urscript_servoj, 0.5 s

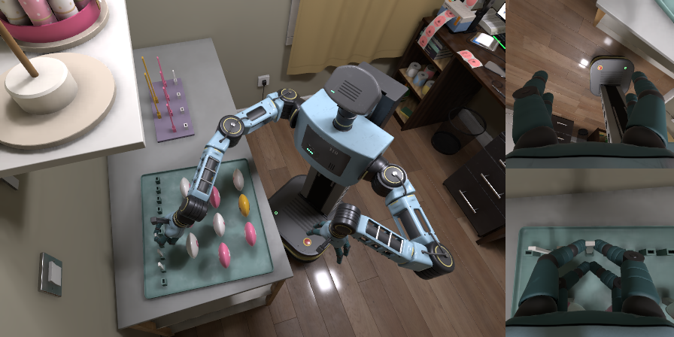R joints 99 12 -107 46 -109 71 -19, 730 -198 101, 52 -32 -79, -53 -85 0, 6, tips 19 -11 131, 19 12 131, -19 5 130, -19 -6 130. L joints 82 65 -59 131 -77 110 -23, 345 224 140, 0 0 -100, 0 -100 0, 112, tips 19 66 131, 19 -66 131, -19 -66 131, -19 66 131. Torso joints 549. Base. Camera 776 253 1157, -38 -35 -86, -71 70 3
servoj([1.7257, 0.2047, -1.8595, 0.7944, -1.9016, 1.2381, -0.3232]) # right
rq_move(240) # right
set_thumb([0.019, -0.011, 0.131]) # right
set_index([0.019, 0.012, 0.131]) # right
set_middle([-0.019, 0.005, 0.130]) # right
set_ring([-0.019, -0.006, 0.130]) # right
servoj([1.4285, 1.1395, -1.0327, 2.2925, -1.3380, 1.9134, -0.3928]) # left
rq_move(0) # left
set_thumb([0.019, 0.066, 0.131]) # left
set_index([0.019, -0.066, 0.131]) # left
set_middle([-0.019, -0.066, 0.131]) # left
set_ring([-0.019, 0.066, 0.131]) # left
set_torso([0.549])
set_base([0.000, 0.000, 0.0000])

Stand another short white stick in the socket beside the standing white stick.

servoj([1.8638, 0.5554, -1.8754, 1.2984, -1.9341, 1.3166, -0.2166]) # right
rq_move(255) # right
set_thumb([0.019, 0.000, 0.126]) # right
set_index([0.019, -0.006, 0.122]) # right
set_middle([-0.019, -0.010, 0.122]) # right
set_ring([-0.019, 0.009, 0.122]) # right
set_base([0.000, 0.000, -0.0002])
